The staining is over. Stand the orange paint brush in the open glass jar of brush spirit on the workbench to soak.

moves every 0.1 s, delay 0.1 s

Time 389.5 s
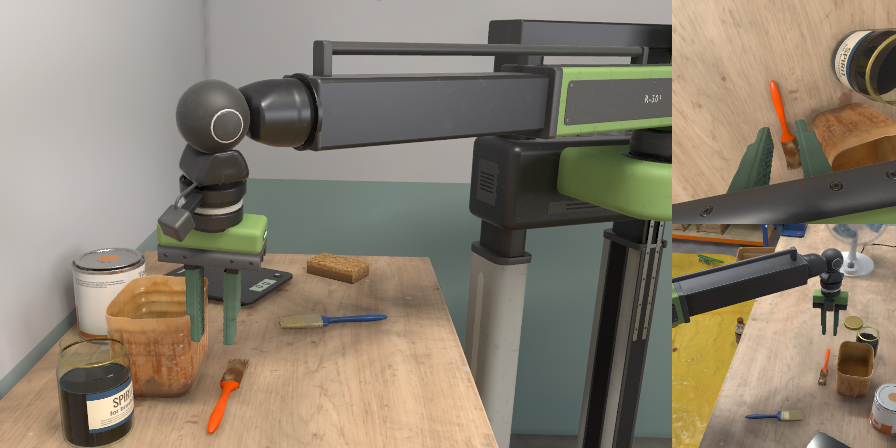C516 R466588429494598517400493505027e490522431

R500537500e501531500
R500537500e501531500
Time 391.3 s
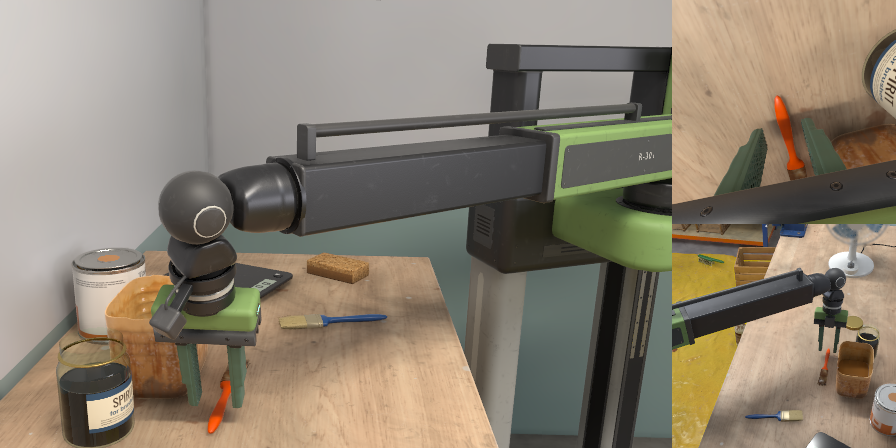C516 R466607428500596527400499504041e487542425

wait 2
R500502500
R500508500e499508500
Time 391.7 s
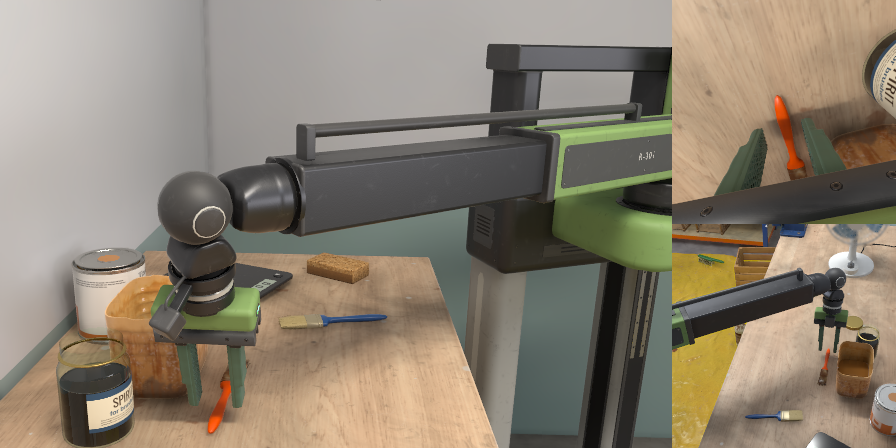C516 R466607428501596527400499504041e487542424

R500515500e499515500
R500518500e498519500
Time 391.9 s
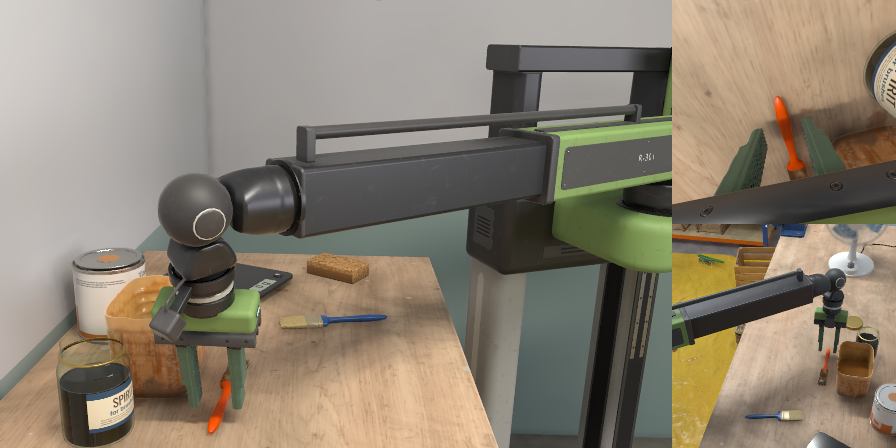C516 R466608429501596527400499504041e487543424

R500515500e498516500
R500509500
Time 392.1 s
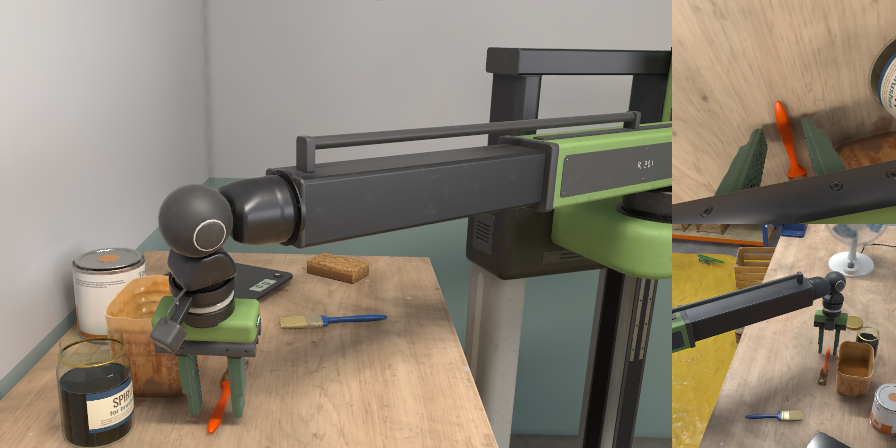C516 R466611429501596527400499504041e487545425

hold
hold
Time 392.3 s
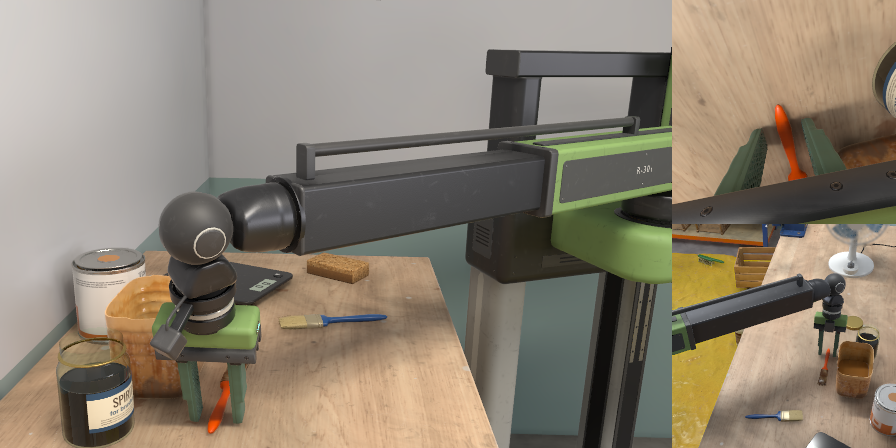C516 R466612429501596527400499504041e487547425

hold
R500500500500500500460
